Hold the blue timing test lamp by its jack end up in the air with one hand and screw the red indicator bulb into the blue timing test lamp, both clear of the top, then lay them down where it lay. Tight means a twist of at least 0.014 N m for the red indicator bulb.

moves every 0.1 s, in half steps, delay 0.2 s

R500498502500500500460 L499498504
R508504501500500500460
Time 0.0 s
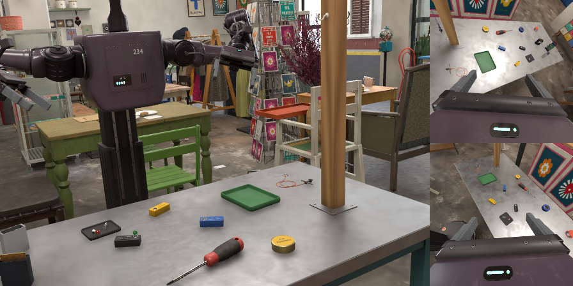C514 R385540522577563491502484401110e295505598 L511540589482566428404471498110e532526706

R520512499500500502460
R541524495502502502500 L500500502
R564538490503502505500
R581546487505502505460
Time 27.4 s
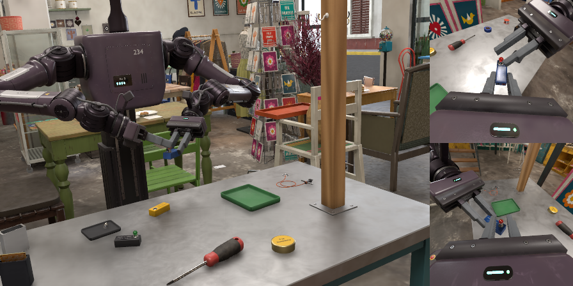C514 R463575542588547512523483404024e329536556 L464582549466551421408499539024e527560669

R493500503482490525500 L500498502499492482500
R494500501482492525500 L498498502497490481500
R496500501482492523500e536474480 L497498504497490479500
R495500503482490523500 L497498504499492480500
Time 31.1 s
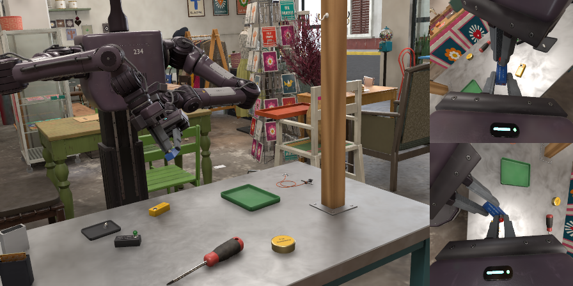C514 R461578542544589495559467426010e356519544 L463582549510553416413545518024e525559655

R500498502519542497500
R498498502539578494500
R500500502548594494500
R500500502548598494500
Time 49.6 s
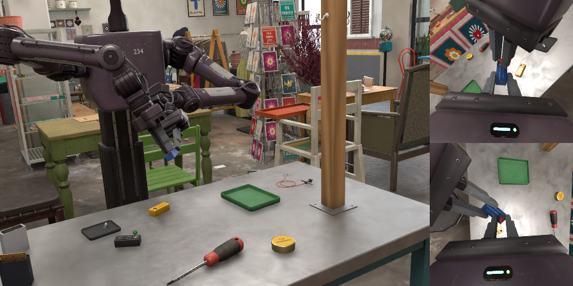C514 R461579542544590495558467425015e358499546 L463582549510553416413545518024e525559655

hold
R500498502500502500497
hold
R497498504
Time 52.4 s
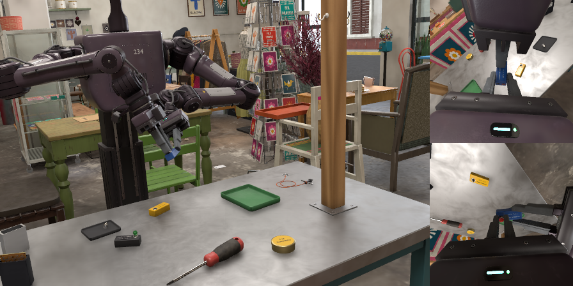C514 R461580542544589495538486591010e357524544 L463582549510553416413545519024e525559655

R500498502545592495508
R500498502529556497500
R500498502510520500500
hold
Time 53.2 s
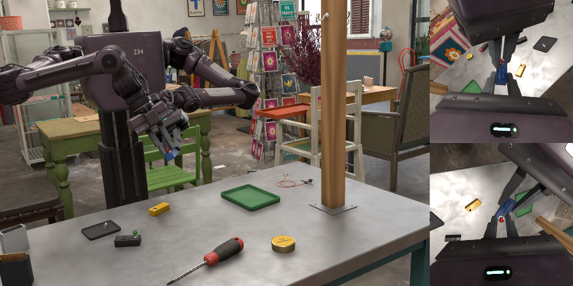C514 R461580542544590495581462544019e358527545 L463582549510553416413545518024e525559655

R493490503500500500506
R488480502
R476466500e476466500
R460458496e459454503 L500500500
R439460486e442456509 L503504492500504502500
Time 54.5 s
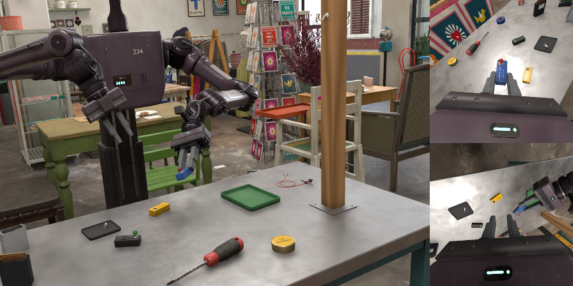C514 R433567533545589495581462544025e332516552 L475594529479558421413526542024e523561653

R499498504 L543538436507524519500
L538532443507522517500
L532528451508520515500e470456412
L529528458506516513500e466446409
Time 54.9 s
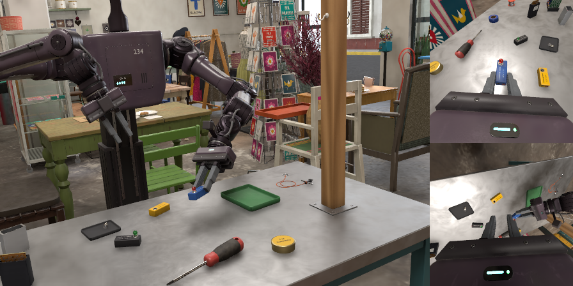C514 R433567533544589495581462544025e332516552 L483602516459558429419512557024e520558643

L526528468504512511500e455448414
L522524475503510507500e441454415
L514522486502506502500e446470436
L509522497
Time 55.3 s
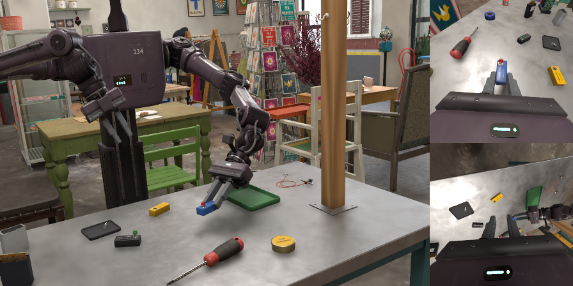C514 R433567533544589495581462544025e331516552 L490610506444556439426501568024e510546620

L503526505
L499524506
L499518508
L499510506
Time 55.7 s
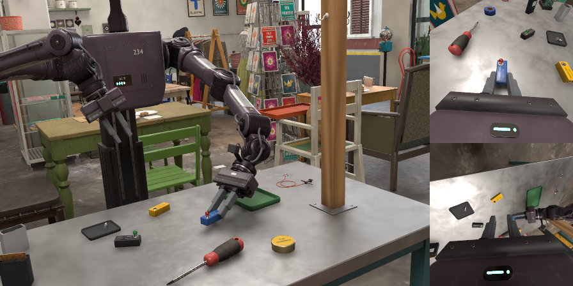C514 R433567533544589495581462544025e331516552 L491615505444556439427501568024e505545616

hold
hold
hold
L499500508500500502526
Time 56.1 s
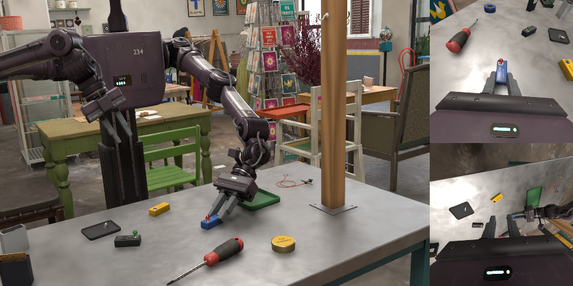C514 R433567533544589495581462544025e332516552 L491617505444556439427501568024e501545614

hold
hold
hold
hold
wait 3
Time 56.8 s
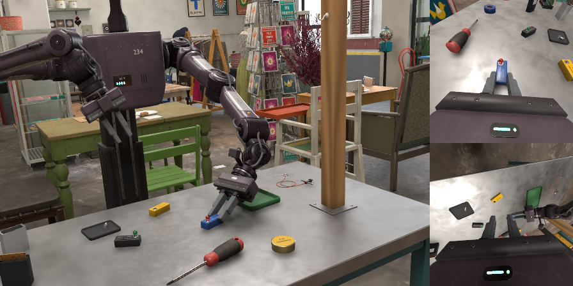C514 R433567533544589495581462544025e332516552 L491617505443555439427500568024e501545613

hold
hold
L497494508
hold
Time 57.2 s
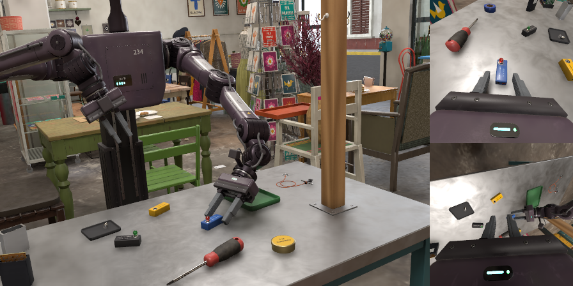C514 R433567533544589495581462544025e332516552 L491617505443556439427500568050e501546613

L500494510
L504492515
L509482520
L516468527
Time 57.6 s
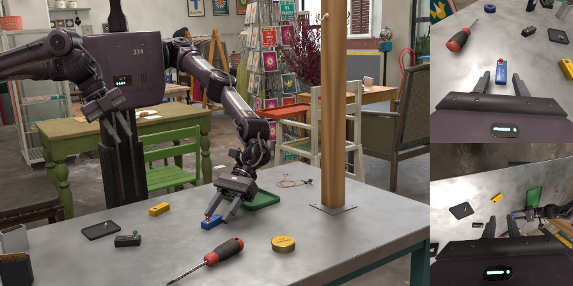C514 R433567533544589495581462544025e331516552 L491617505444556439427500568050e501546614

L521450532
L521436530
L518430527
L516432525
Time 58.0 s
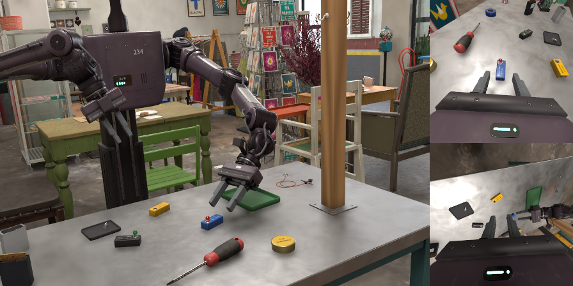C514 R433567534544589495581462544025e331516552 L496607511444556439426500568050e515545625

L515440521
L510458514
L505476509
R500498502
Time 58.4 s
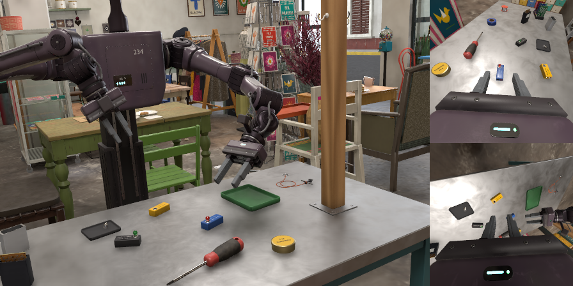C514 R433567534544589495581462544025e331516552 L499595514444556439426500568050e521543630

hold
L497498504
hold
hold
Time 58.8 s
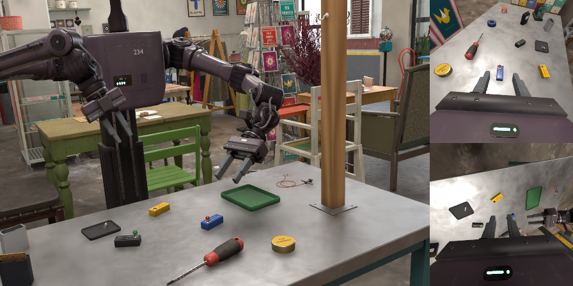C514 R433567533544589495581462544025e332516552 L499594515443556439427500568050e522541631

hold
hold
hold
hold
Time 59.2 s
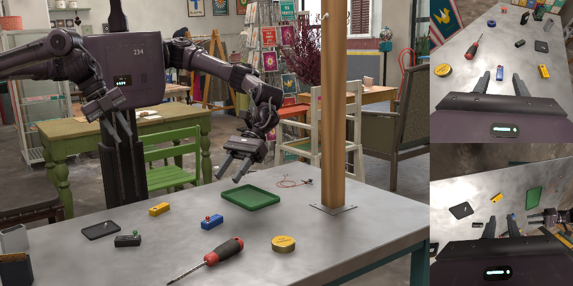C514 R433567533544589495581462544025e332516552 L499594515443555439427500568050e522541631

hold
hold
hold
hold
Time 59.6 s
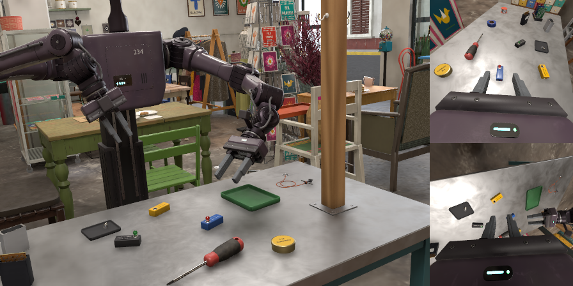C514 R433567533544589495581462544025e332516552 L499594515443555439427500568050e522542631

done
